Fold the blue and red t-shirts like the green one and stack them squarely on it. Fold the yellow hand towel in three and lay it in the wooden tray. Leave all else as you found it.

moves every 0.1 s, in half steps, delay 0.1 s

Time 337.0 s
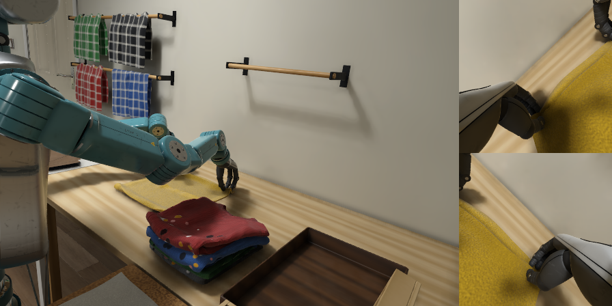C516 R509610512500600500563500578008t517539621i521560623m505565624e471558424 L463610548500600500437500422009t517462621i521439623m504435624e376568513

Rt499500500i500498500 L498504499
R497504497t499501500i500497500m500497500 L497504497t500494498i500506499m500504499
Lt500494498m500504499
R499504496t500505499i500495499m500497500 L497504497t500492498i500506499m500504499
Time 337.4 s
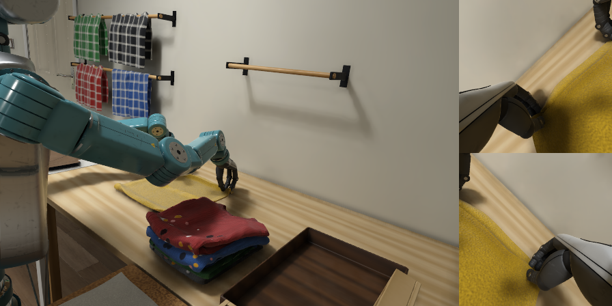C516 R509610512500600500563499578006t516539621i521559624m505562624e471559423 L462610547500600500437500422008t516462621i521441623m504437624e375568513

R499504496t501507498i500494498m500496499 Li500506499m500504500
R499504496t501508497i499493498m500496499 L495504497i500507498m500504499
R499504496t501508497i499493498m500496499 Lt501490497m500505499
R499504496t501508497i499492498 Li499508498m500505499
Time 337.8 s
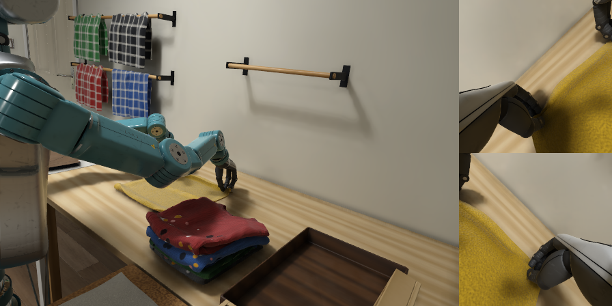C516 R508610512500600500562500578003t516541621i521558624m505558623e472559423 L462610546501600500437500422004t516461622i521442624m504440623e375569513

R500504494 L497506497t501491497m500503500
Rt501509497m500498500 Lm500503500
R499504496i500492497 L495506497t501490496i499509497m500503499
R499504496t501510497i500491497m500498500 Lm500504499
